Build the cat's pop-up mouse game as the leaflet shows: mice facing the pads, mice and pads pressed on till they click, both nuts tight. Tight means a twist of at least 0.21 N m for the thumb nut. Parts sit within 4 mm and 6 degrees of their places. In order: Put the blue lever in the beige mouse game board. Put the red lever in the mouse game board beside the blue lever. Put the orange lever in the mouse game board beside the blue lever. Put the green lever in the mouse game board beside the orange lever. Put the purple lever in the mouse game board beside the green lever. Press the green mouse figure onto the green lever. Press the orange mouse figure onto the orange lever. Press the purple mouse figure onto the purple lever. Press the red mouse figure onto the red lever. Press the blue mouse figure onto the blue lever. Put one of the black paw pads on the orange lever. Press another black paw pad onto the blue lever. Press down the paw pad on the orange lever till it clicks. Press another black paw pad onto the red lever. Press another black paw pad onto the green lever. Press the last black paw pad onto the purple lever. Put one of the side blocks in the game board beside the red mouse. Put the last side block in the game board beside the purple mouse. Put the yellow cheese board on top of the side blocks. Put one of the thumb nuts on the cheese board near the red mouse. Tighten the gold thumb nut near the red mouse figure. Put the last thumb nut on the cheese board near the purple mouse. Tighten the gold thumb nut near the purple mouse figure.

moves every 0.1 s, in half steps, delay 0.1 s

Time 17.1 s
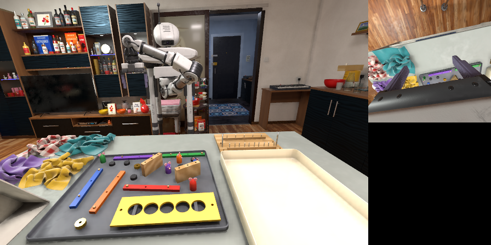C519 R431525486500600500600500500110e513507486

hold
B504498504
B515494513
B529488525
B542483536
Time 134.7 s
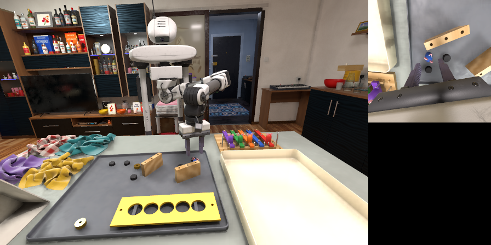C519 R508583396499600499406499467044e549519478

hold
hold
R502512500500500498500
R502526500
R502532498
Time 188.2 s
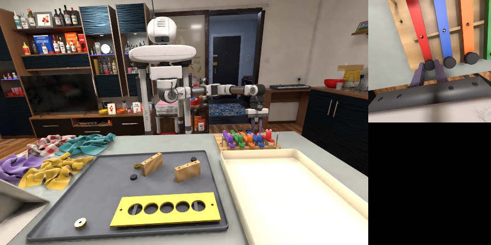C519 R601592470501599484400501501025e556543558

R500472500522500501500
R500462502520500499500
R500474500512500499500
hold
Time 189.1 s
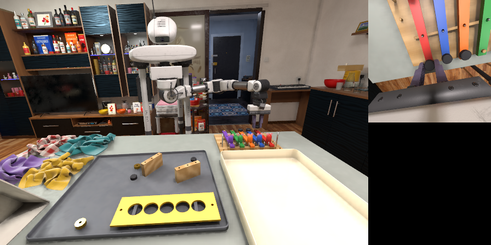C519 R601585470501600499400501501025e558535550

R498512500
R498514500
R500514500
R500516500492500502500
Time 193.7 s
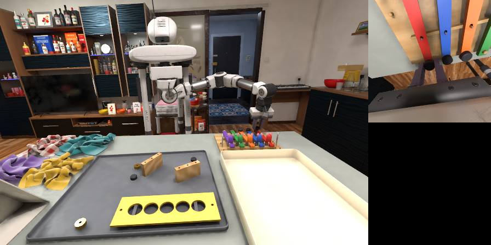C519 R601587469500597525400500500025e561523534

R502496502468500500500
R500498502468500500500
R500498502476500501500
R500498502488500501500
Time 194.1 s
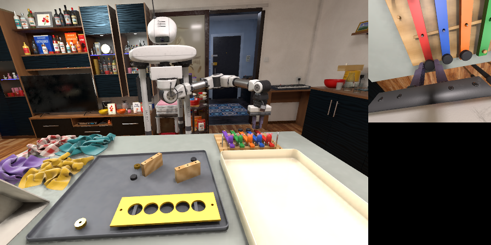C519 R601586470501600502400501500025e558526547

hold
hold
hold
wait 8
R500506500
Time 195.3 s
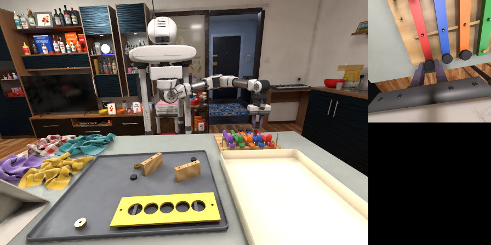C519 R601586470500600499400500500025e557527550

R498512500
R498514500
R500514502498500500500
R500516502490500499500
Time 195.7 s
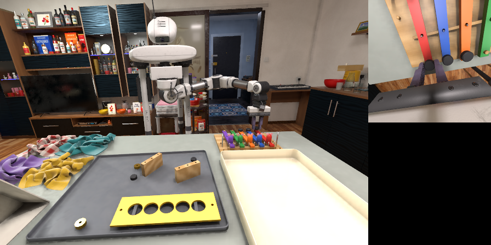C519 R601588470500600499400500500025e558528550

R500518502484500499500
R500516502480500501500
R500514502480500501500
R500512500486500499500
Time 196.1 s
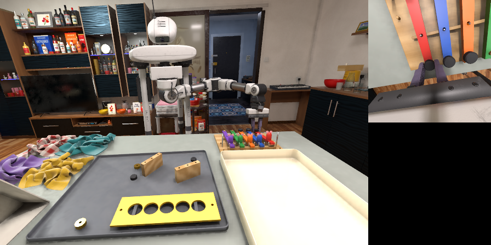C519 R601592471500599487400500500025e556532555

R500512498
R500512496
R500514496
hold
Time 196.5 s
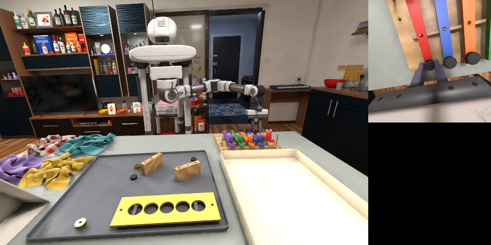C519 R601593470501599483400501500025e555535558

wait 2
R498508496
R498504496502500502514
R500502496502500502511
hold
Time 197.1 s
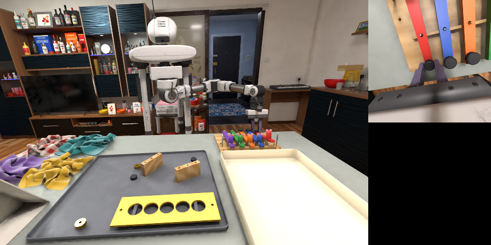C519 R601593470500599483400500500025e555535558

hold
R500500500
hold
hold
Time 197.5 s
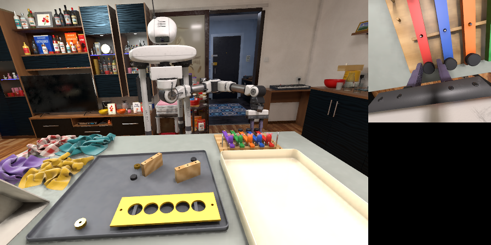C519 R601593470500599484400500500036e555535557

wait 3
R500482500
R500462500
R498440500
R490426493500500500507
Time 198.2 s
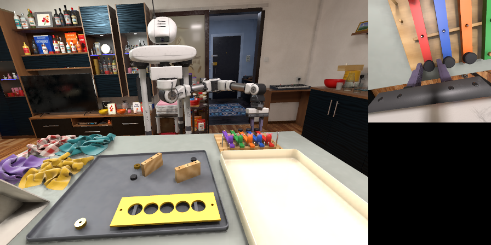C519 R601589470500599484400500500036e555533557

R461430476
R430446454502500500500
R411470443
R403488441504498500500
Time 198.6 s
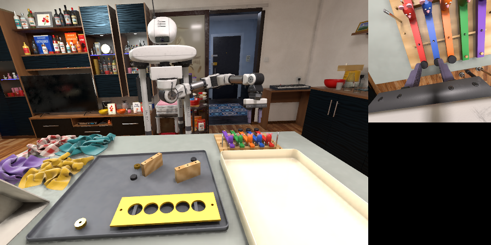C519 R593575465500599484400500500043e555525556

R399498438504498500500
R401498438504500500500
R401500438504500502500
R401500438504498502500
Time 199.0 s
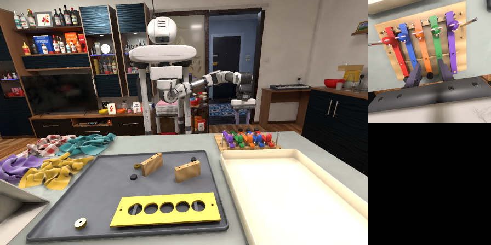C519 R572574452501599487400500499043e556520548

R401500438504498500500
R401500438504500500500
R401500438504500500500
R401500438504498500500
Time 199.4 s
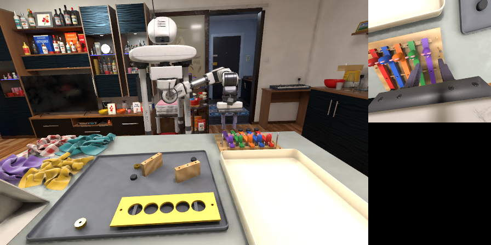C519 R550574438500600491400500498043e559515534

R399500438504498502500
R401500438504500502500e495494404
R403500439504500500500e498518400
R403504441504498500500e492522397
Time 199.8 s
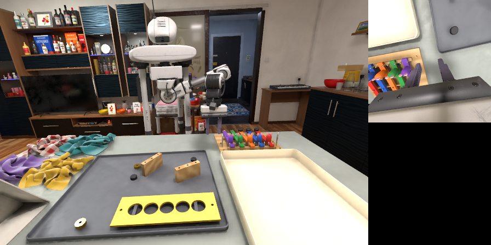C519 R529574425500600494400500497043e558512514

R413514447504498500500
R430524458504500500500
R454532471504500500500
R475536485
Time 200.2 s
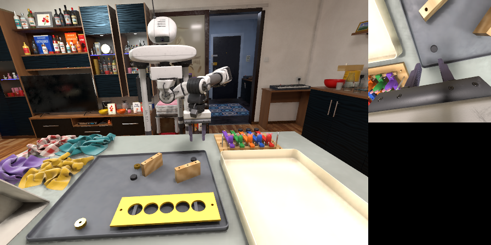C519 R510577413500600497400500497043e555515494

R488530493
R494520498500500500500
hold
hold
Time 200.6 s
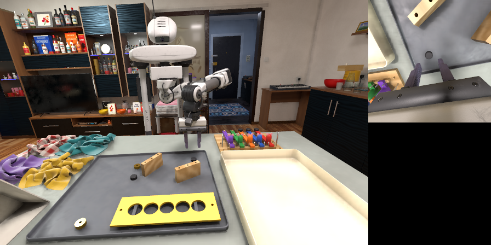C519 R507583411500600499400500496043e554517489

R502500500
hold
hold
hold
R502516498
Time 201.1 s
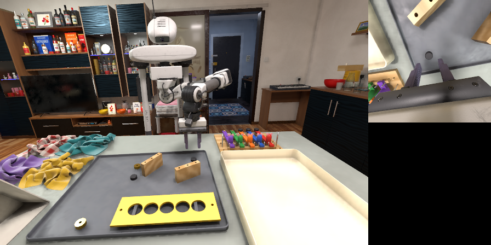C519 R507583411500600499400500496043e554517489

R502532496
R502540496
R500540498
R500542500
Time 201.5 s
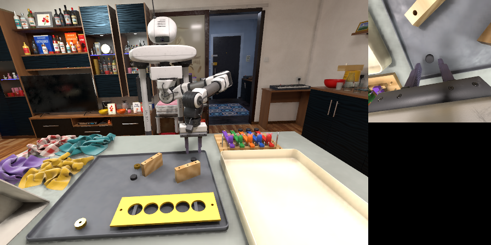C519 R507590410500600499400500496043e555520488

R500542502
R500532500
R498522500
hold
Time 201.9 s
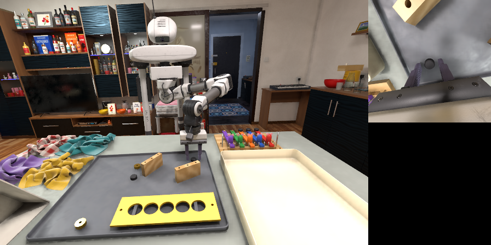C519 R507598410500600499400500496043e555524487

hold
hold
hold
R500500500502500500500
hold
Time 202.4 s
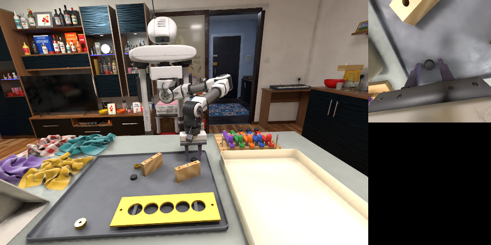C519 R507598410500600499400500496043e555524486

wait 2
R502500500500500500460
R500500500500500500460
R500500500500500500460
hold
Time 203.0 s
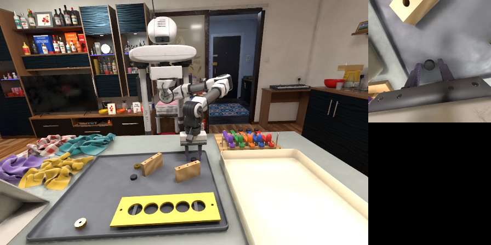C519 R507598410500600500400500496041e555524486

R500500500500500500466
hold
R500494500
R500480500
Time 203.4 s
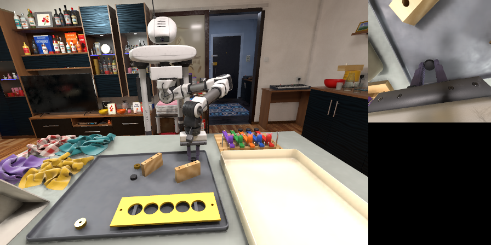C519 R507598410500600500400500496025e555524486

R502460500
R500438500
R506420506
R517410517
